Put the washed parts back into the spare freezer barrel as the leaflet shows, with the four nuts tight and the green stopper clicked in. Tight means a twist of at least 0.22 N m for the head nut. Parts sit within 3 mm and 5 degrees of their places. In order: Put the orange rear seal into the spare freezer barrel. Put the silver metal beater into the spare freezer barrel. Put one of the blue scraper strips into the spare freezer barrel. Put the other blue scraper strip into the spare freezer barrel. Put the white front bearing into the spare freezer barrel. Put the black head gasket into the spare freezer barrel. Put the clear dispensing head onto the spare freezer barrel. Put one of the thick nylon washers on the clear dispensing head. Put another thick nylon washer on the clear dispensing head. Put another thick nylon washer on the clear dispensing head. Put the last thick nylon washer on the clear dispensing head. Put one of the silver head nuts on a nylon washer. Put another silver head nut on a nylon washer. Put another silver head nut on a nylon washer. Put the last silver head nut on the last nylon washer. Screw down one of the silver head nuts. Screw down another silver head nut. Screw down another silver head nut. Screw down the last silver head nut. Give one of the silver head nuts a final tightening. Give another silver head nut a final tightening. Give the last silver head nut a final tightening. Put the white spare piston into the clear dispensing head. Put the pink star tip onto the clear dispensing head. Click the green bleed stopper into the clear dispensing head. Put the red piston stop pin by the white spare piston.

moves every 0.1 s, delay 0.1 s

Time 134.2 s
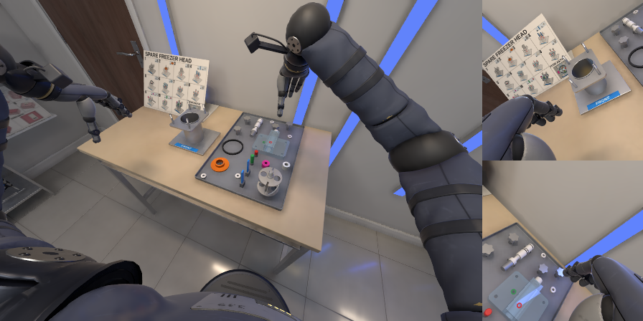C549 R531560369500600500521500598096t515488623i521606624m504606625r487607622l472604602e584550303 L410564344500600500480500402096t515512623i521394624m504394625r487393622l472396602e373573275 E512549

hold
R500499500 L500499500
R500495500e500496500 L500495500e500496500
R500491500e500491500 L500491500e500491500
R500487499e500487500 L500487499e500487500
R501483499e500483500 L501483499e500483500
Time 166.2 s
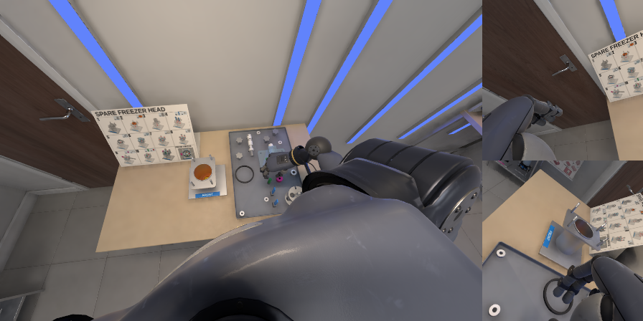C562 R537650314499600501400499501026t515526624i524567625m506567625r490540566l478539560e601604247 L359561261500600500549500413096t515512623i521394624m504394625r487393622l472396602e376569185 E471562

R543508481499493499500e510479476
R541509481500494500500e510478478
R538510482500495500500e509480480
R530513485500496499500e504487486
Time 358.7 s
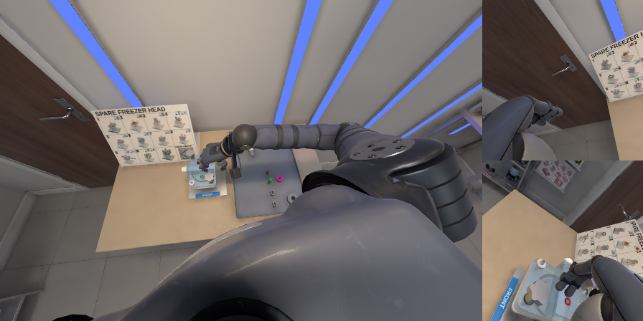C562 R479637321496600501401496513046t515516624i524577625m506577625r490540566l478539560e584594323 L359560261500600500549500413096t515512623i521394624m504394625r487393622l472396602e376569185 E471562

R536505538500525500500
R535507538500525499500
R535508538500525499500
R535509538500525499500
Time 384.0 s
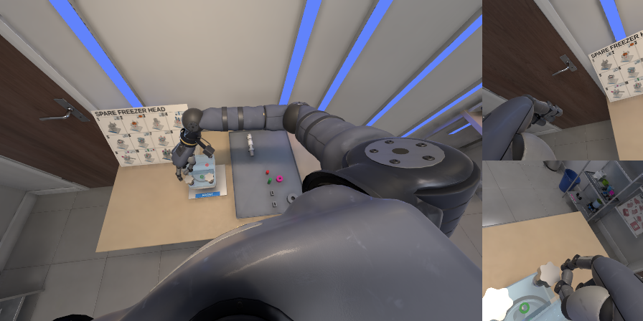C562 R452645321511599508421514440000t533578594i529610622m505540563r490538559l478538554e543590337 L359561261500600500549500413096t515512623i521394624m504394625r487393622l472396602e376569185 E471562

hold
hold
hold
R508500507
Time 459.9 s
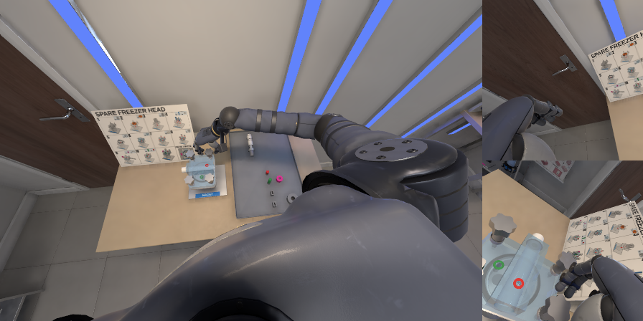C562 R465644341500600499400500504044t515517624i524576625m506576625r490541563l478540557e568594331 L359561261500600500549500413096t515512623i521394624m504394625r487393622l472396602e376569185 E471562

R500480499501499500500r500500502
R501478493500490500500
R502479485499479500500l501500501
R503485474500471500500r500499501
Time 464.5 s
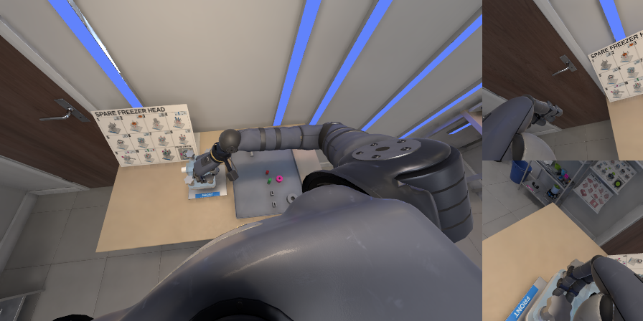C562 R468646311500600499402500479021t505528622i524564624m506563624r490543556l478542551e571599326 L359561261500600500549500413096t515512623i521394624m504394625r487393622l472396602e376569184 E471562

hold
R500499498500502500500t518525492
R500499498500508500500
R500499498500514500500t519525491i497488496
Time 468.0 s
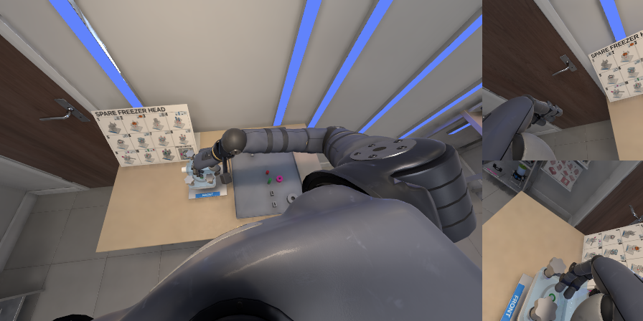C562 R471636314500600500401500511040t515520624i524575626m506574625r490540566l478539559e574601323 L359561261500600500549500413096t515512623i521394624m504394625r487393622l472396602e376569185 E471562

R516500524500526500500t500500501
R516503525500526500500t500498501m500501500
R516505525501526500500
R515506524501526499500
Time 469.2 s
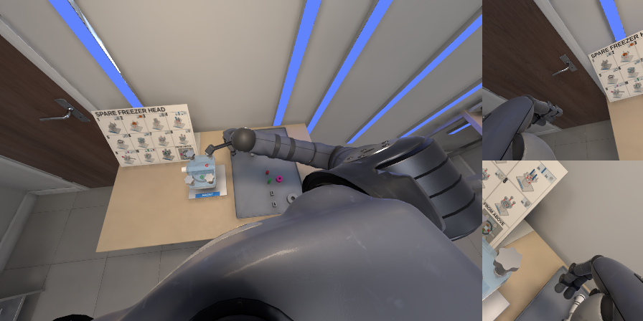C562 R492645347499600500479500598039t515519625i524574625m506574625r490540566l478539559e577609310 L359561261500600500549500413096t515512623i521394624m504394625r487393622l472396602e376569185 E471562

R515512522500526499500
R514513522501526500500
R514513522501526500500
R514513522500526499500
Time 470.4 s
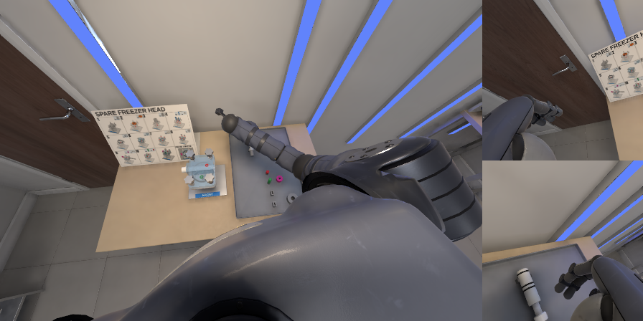C562 R510665375500600500583500555039t515519625i524574625m506574625r490540566l478539559e550616309 L359561261500600500549500413096t515512623i521394624m504394625r487393622l472396602e376569185 E471562

R510523514500526500500
R508524512501526500500
R505524508501522500500
R502523504500517500500
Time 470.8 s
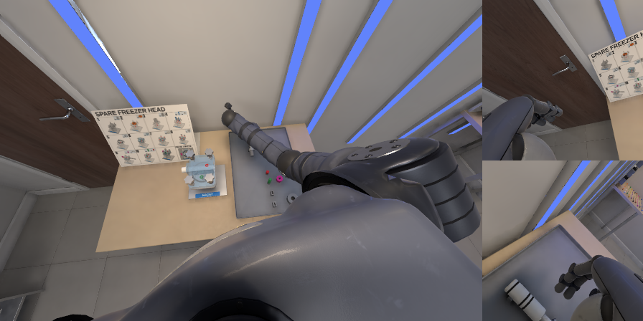C562 R513675380500600500597500524039t515519625i524574625m506574625r490540566l478539559e538613313 L359561261500600500549500413096t515512623i521394624m504394625r487393622l472396602e376569185 E471562

R501515501500510500500
R501505500500504500500
hold
hold
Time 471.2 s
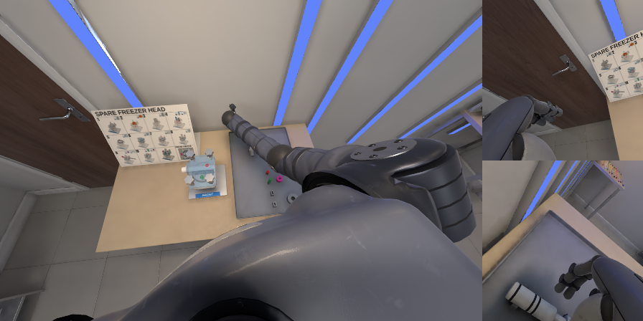C562 R513680381500600500599500511039t515519625i524574625m506574625r490540566l478539559e534611314 L359561261500600500549500413096t515512623i521394624m504394625r487393622l472396602e376569185 E471562

hold
hold
R500501501
hold
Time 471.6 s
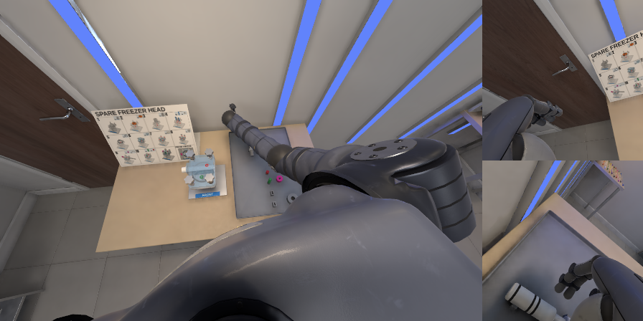C562 R513680381500600500599500511039t515519625i524574625m506574625r490540566l478539559e534611314 L359561261500600500549500413096t515512623i521394624m504394625r487393622l472396602e376569185 E471562

hold
R501510500
R501519499t500503500i500498500m500498500
R500520499t500507499r500500499
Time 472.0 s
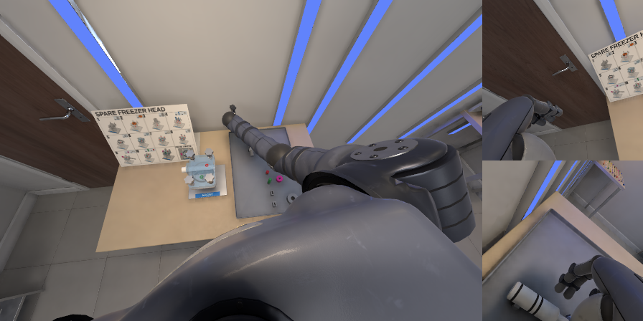C562 R514685381500600500599500511037t515521625i524573625m506573625r490540566l478539559e532611315 L359561261500600500549500413096t515512623i521394624m504394625r487393622l472396602e376569185 E471562

R499516500t500502500i500498500r500499500
R500509500t500507499i499497500m500497500r500500499
Rt500498500i500499500m500499500r500500501
hold
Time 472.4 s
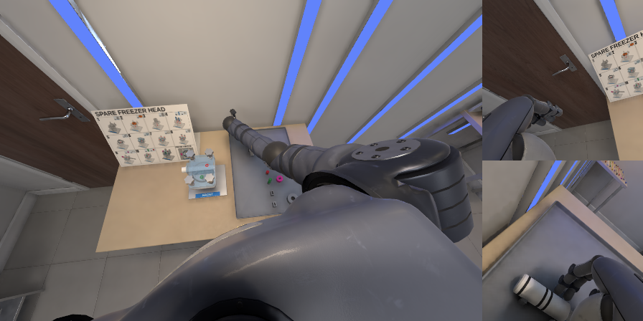C562 R514689381500600500599500511029t515526624i523570625m506570625r490540566l478539559e530609316 L359561261500600500549500413096t515512623i521394624m504394625r487393622l472396602e376569185 E471562

R500500500t500502500i500496500m500497500
Rt500506500i500495500m500490500
Rt500509500i500495500
Rt500504500i500495500m500495500
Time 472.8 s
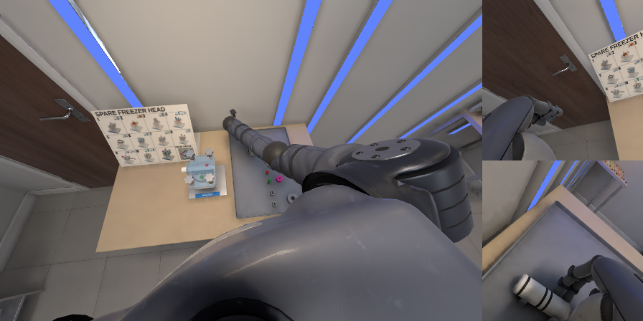C562 R513689381500600500599500511022t515528625i524566625m507565626r490540566l478539559e529609316 L359561261500600500549500413096t515512623i521394624m504394625r487393622l472396602e376569185 E471562

Rt500498500i500495500m500502500
Rt500504499i500498500m500496499r500500499
Rt501512496i499496498m499492497r500500497l500500498
Rt502520494i499493497m499489496l501500497
Rt502521493i499492497m499490496r500500497
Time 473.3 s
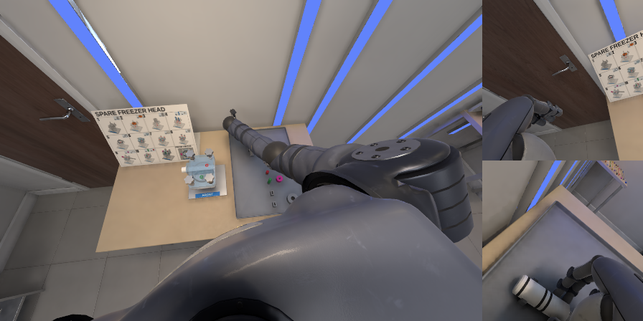C562 R513689381500600500599500511020t515529624i524564625m506564626r490540564l479539558e529609316 L359561261500600500549500413096t515512623i521394624m504394625r487393622l472396602e376569185 E471562

Rt502520494r500500497l501501497
Rr500500497
Rr500500497l500500498
Rt501519494i498491497r500500497l500500498
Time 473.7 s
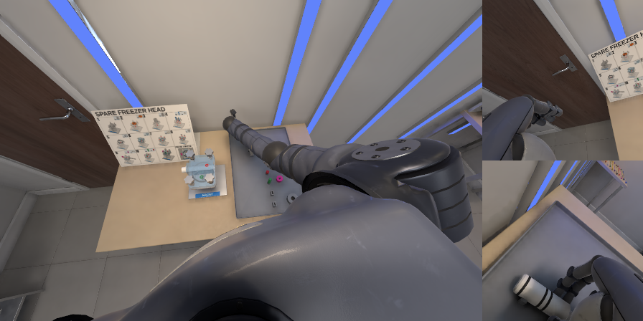C562 R513689381500600500599500511020t515529624i524564625m506564626r490540561l479540555e529609316 L359561261500600500549500413096t515512623i521394624m504394625r487393622l472396602e376569185 E471562

R500499500
R500494500m500489495r500501497l500501498
R500489500500499500500
R500484500500496500500e515506496
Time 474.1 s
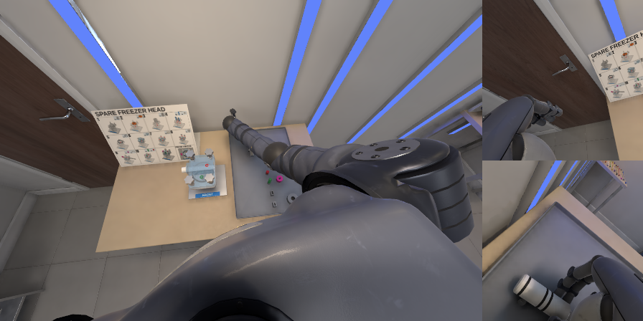C562 R513686381500600500599500512020t515529624i523564625m506564625r490541558l479541552e531610315 L359561261500600500549500413096t515512623i521394624m504394625r487393622l472396602e376569185 E471562

R500480499500492501500r499501499l500501499e521508494
R500475495500487502500
R498471490499482503500
R496471485499480503500m499490496r500501499
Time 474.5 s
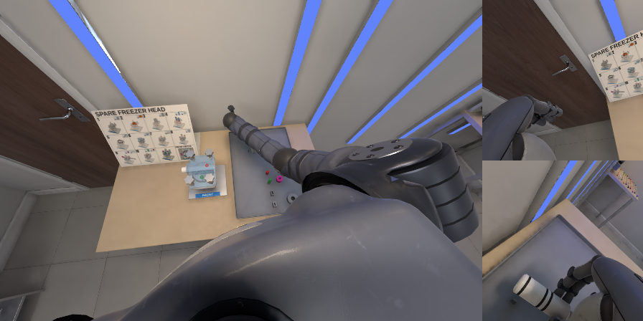C562 R513676378497600499595503531019t515529624i523564625m506564625r490542557l478542552e542615310 L359561261500600500549500413096t515512623i521394624m504394625r487393622l472396602e376569184 E471562

R493472482498479503500
R492475479498479503500
R491478477498479503500
R490480475498479503500e525501492
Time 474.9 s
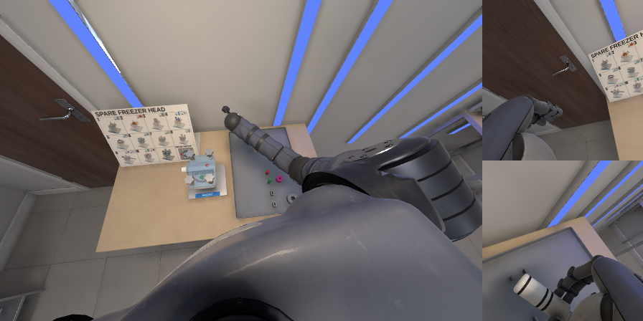C562 R509664368493600495578509562019t515529624i523564625m506564625r490542556l478542551e555618305 L359561261500600500549500413096t515512623i521394624m504394625r487393622l472396602e376569185 E471562

R490481475497479503500e523499495
R490483474497480503500
R489485473497480502500
R488486473497479502500
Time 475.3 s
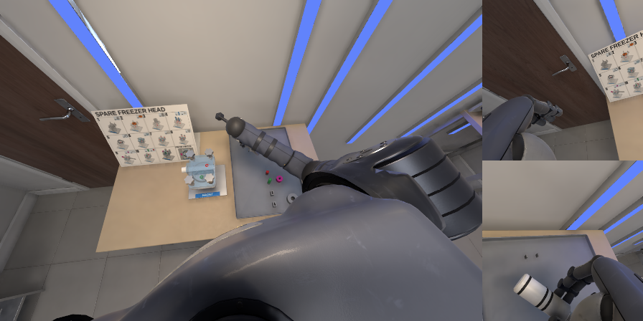C562 R504657356493599488554514583019t515529624i523564625m506564625r490542556l478542551e563618302 L359561261500600500549500413096t515512623i521394624m504394625r487393622l472396602e376569185 E471562

R488486473497479502500
R487488472496479502500
R487489472496480501500
R486491471496480501500e507497502
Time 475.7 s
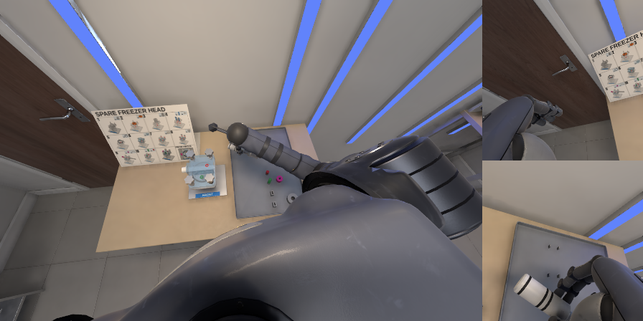C562 R498651343495598481526519595019t515529624i523564625m506564625r490542556l478542551e568617301 L359561261500600500549500413096t515512623i521394624m504394625r487393622l472396602e376569185 E471562

R485493471496479501500
R484494472497479501500
R484497473497481500500
R484502480497485500500
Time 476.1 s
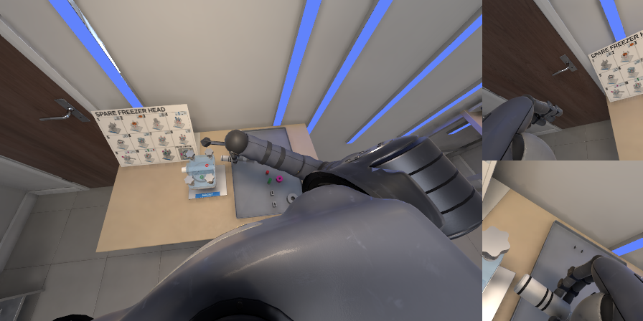C562 R493650332501597477499523597019t515529624i523564625m506564625r490542556l478542551e569617301 L359561261500600500549500413096t515512623i521394624m504394625r487393622l472396602e376569185 E471562

R485506488497489500500
R490505495498494500500
hold
hold
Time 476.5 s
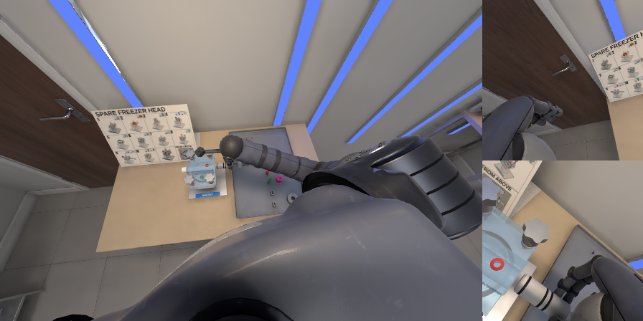C562 R489652329504597474489526596019t515529624i523564625m506564625r490542556l478542551e567617302 L359561261500600500549500413096t515512623i521394624m504394625r487393622l472396602e376569185 E471562

hold
hold
R499500499500499500500
R498501499
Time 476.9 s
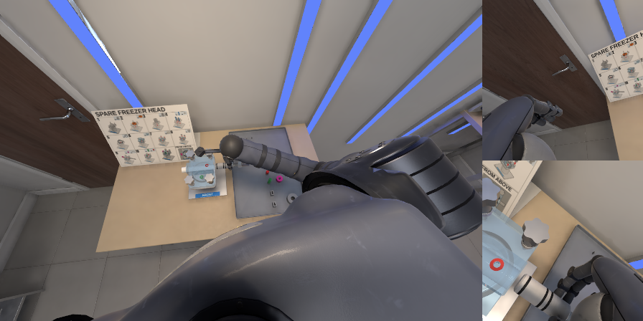C562 R488652328504597474488526596019t515529624i523564625m506564625r490542556l478542551e567617302 L359561261500600500549500413096t515512623i521394624m504394625r487393622l472396602e376569185 E471562

R497501500500499499500
R496500500
R495499499t500519494i500492498m500489496r500501499
R495499499
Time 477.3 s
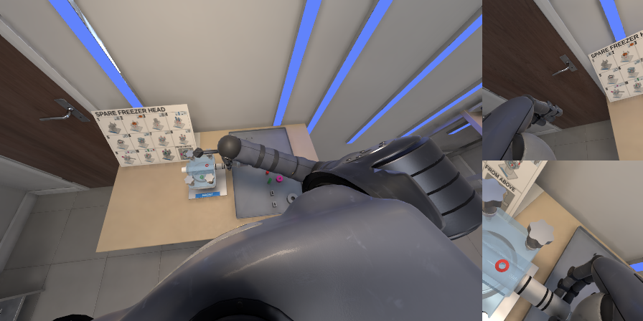C562 R487652328505596474488526596020t515529624i523564625m506564625r490542556l478542551e565618302 L359561261500600500549500413096t515512623i521394624m504394625r487393622l472396602e376569185 E471562

R496500499
R496500499
R496499500
R496499500
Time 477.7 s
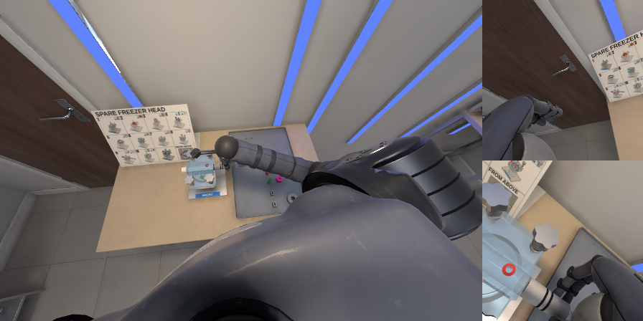C562 R485652328505596474488526596020t515529624i524564625m506564626r490543556l478542551e563618302 L359561261500600500549500413096t515512623i521394624m504394625r487393622l472396602e376569185 E471562

hold
hold
hold
R495500499
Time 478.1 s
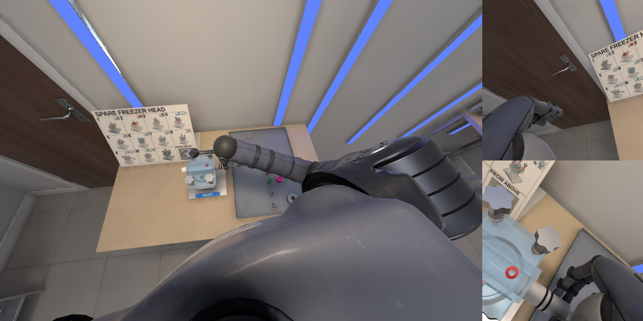C562 R484652328505597474488526596020t515529624i524564625m506564626r490543556l478542551e562618302 L359561261500600500549500413096t515512623i521394624m504394625r487393622l472396602e376569185 E471562

R491500498
R489499499
R489499499
R491500499
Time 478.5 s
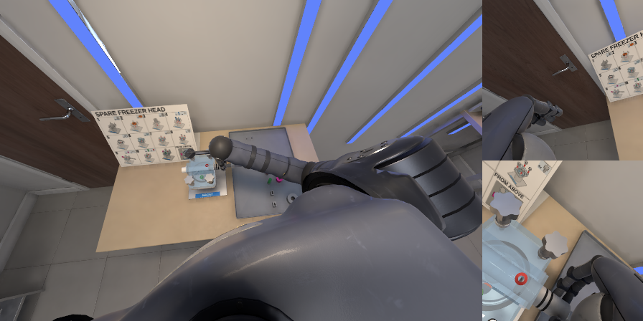C562 R479652327505596474488526596020t515529624i524564625m506564626r490543556l478542551e558619302 L359561261500600500549500413096t515512623i521394624m504394625r487393622l472396602e376569185 E471562

R494500499
R495499499
R496499499t502518495m499488495
hold
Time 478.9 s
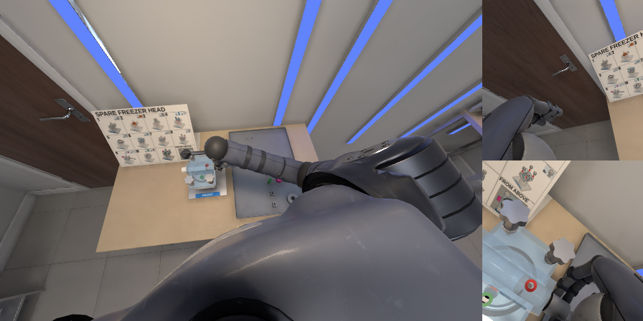C562 R477652327505596474488526596020t515529624i524564625m506564626r490543556l478542551e555619302 L359561261500600500549500413096t515512623i521394624m504394625r487393622l472396602e376569185 E471562

hold
R500500500
hold
Rt501514496i499494498m500491496
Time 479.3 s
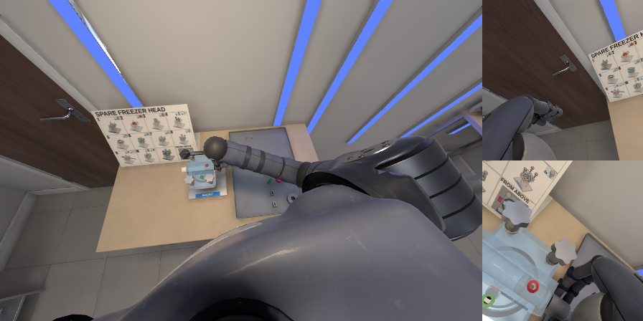C562 R477652327505597474488526596020t515529624i524564625m506564626r490543556l478542551e555619302 L359561261500600500549500413096t515512623i521394624m504394625r487393622l472396602e376569185 E471562

Rt500505499i500498500m500497499
Rt500499500i500501500m500501500
Rt500498500i500502500m500502500
Rt500497500i500503500m500503500
Rt500496500i500504500m500504500
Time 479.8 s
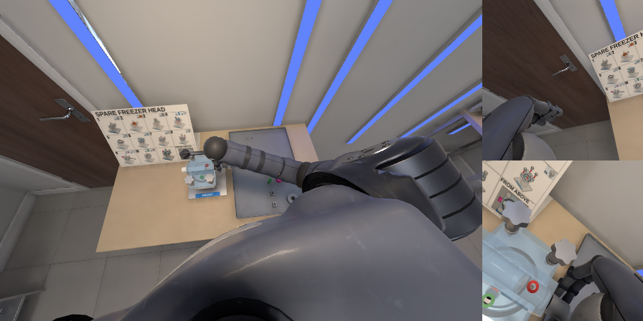C562 R477652327505596474488526596024t515527624i524566625m506566626r490543556l478542551e555619302 L359561261500600500549500413096t515512623i521394624m504394625r487393622l472396602e376569185 E471562

Rt500495500i500506500m500506500r500498504l500499502
Ri500504500l501498505
Rr500498507l500499504
Rl500499502
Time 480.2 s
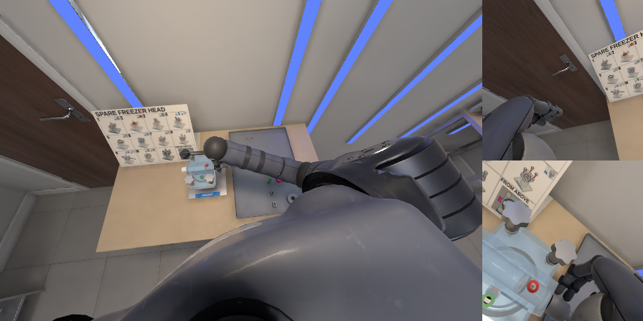C562 R477652327505597474488526596034t515522624i524572625m506572626r490541559l479540554e555619302 L359561261500600500549500413096t515512623i521394624m504394625r487393622l472396602e376569185 E471562

Rm500500499r500500504l500500502
Rr500500502
Rr500500502l500500503
Rr500500502
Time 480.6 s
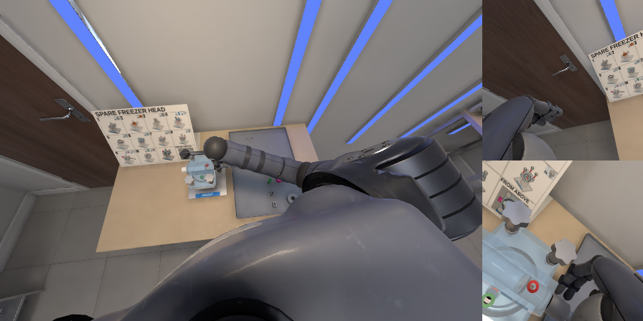C562 R477652327505597474488526596035t515522624i524572625m506572625r490541565l478540558e555619302 L359561261500600500549500413096t515512623i521394624m504394625r487393622l472396602e376569185 E471562

hold
R502500500l501500501
R512500501
R524500503e525496501
R536500504l500499501e537493500
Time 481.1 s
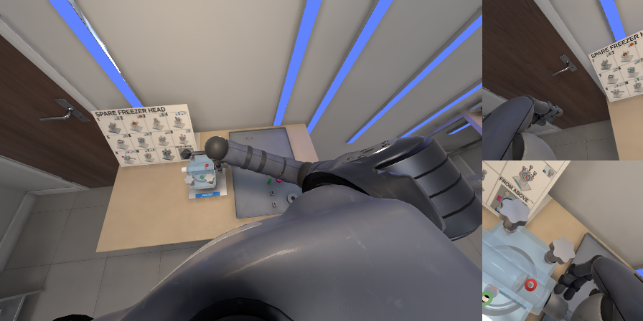C562 R481652328505597474488526596035t515522624i524572625m506572625r490541566l479540559e561618303 L359561261500600500549500413096t515512623i521394624m504394625r487393622l472396602e376569185 E471562

R544500505e545490497
R547500503e549487495
R544499501
R528496491
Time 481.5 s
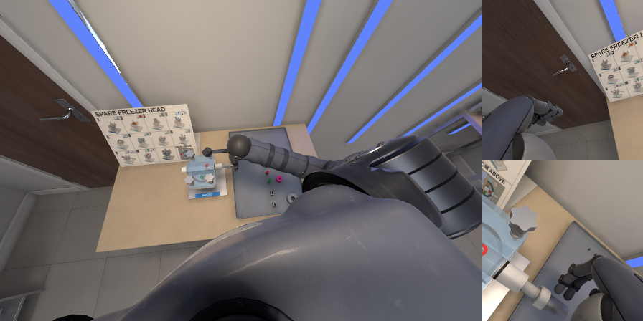C562 R501651329504597474488526596035t515522624i524572625m506572625r490541566l478539560e580613301 L359561261500600500549500413096t515512623i521394624m504394625r487393622l472396602e376569185 E471562

R510495483500500500500
R495497486
R485499493
R479499498
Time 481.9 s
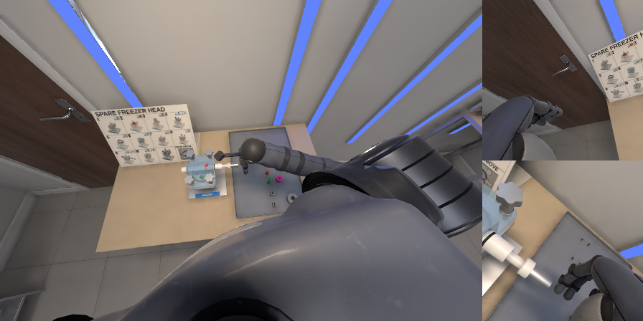C562 R502650324504597475488526596035t515522624i524572625m506572625r490541566l478539560e581614299 L359561261500600500549500413096t515512623i521394624m504394625r487393622l472396602e376569185 E471562

R476500498
R475500498
R476500497
R478500497
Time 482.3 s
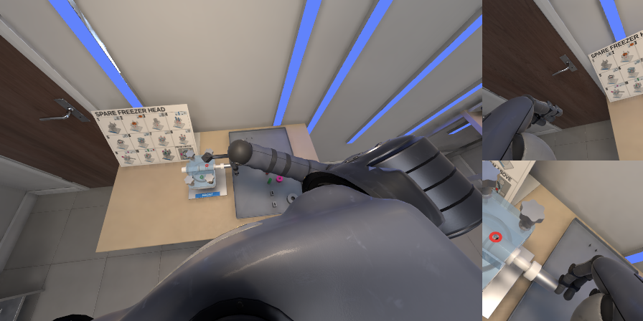C562 R491650323504597474488526596035t515522624i524572625m506572625r490541566l478539560e569618299 L359561261500600500549500413096t515512623i521394624m504394625r487393622l472396602e376569185 E471562

R481500498
R486500499
R491500499
R495499499
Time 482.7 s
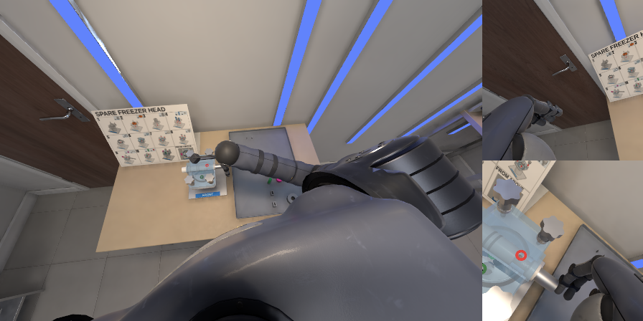C562 R485650322505597474488526596035t515522624i524572625m506572625r490541566l478539560e563619300 L359561261500600500549500413096t515512623i521394624m504394625r487393622l472396602e376569185 E471562

hold
R500500500
hold
R500498500
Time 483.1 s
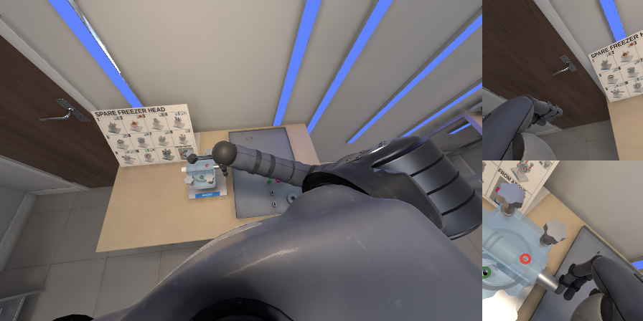C562 R484650322504597474488526596035t515522624i524572625m506572625r490541566l478539560e562619300 L359561261500600500549500413096t515512623i521394624m504394625r487393622l472396602e376569185 E471562

R500489500
R500479500501498500500t500496500i500505500m500504500
R499479499501487500500t500495500i500507500m500505500e503492515
R498483499502475501500t500495500i500505500e511488520
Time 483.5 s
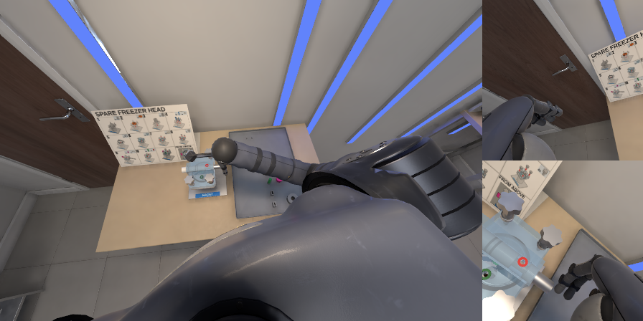C562 R484643322506597476480525595041t515519624i524576625m506575625r490541566l478539560e562618303 L359561261500600500549500413096t515512623i521394624m504394625r487393622l472396602e376569185 E471562

R498487498502467501500e516486520
R497490497502464501500
R496491496502463502500
R495492495502463503500
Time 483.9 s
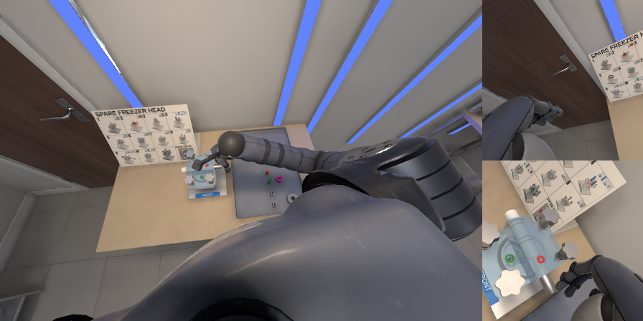C562 R483638321516598487429521568046t515516624i524578625m506577625r490541566l478539560e568612311 L359561261500600500549500413096t515512623i521394624m504394625r487393622l472396602e376569185 E471562

R493493495502464503500
R493494494501464503500
R493495494500463503500
R493496494500463503500
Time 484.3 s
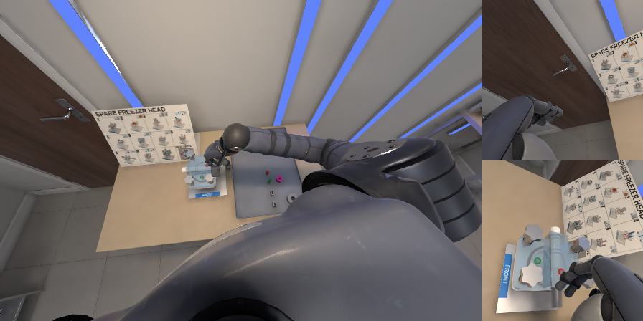C562 R480636319517599497405517527046t515516624i524578625m506577625r490541566l478539560e572605319 L359561261500600500549500413096t515512623i521394624m504394625r487393622l472396602e376569185 E471562

R492497494500463503500
R492498494499463503500
R492499494499464503500
R492500494498464503500
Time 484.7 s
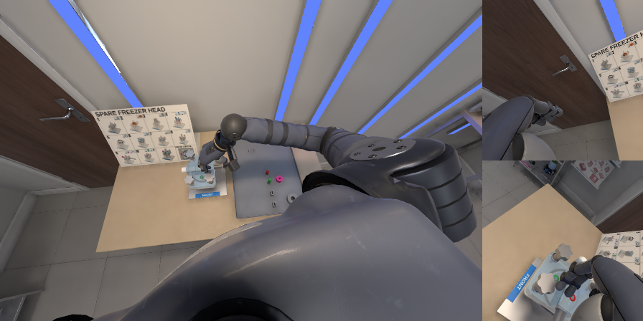C562 R476635316511599505407512466046t515516624i524578625m506577625r490541566l478539560e570600325 L359561261500600500549500413096t515512623i521394624m504394625r487393622l472396602e376569185 E471562

R492501494498463503500
R492501494498463503500
R493502494497463502500
R493503495497463502500
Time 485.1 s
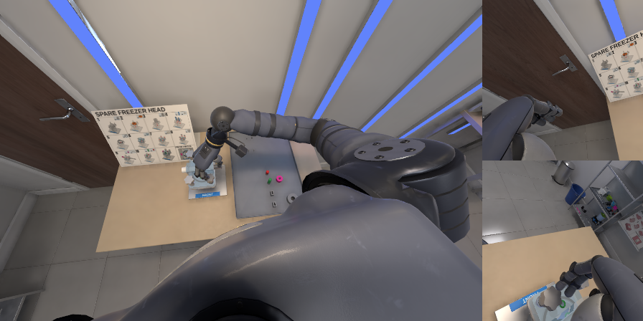C562 R473635314505600506434508425046t515516624i524578625m506577625r490541566l478539560e561597330 L359561261500600500549500413096t515512623i521394624m504394625r487393622l472396602e376569185 E471562

R492504496497463502500
R493505495497463501500
R494506496498464501500
R495507497498465501500
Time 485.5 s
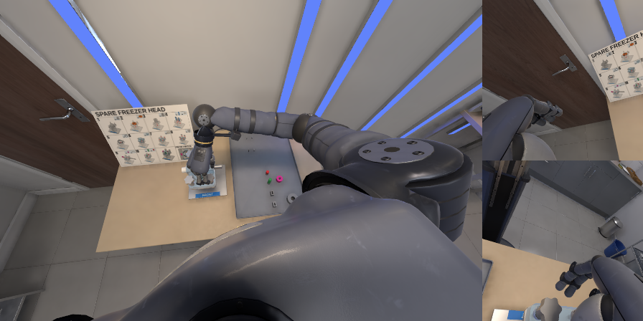C562 R469638311500600503491503400046t515516624i524578625m506577625r490541566l478539560e547596333 L359561261500600500549500413096t515512623i521394624m504394625r487393622l472396602e376569185 E471562

R497508498497469500500
R499507499498475499500
R500504500499485499500
hold
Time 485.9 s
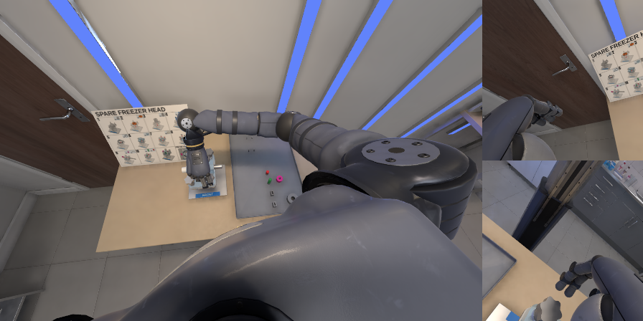C562 R469641311500600500522500402046t515516624i524578625m506577625r490541566l478539560e537594333 L359561261500600500549500413096t515512623i521394624m504394625r487393622l472396602e376569185 E471562

hold
hold
R500506500
R500511500500500501500t500503500i500497500m500497500
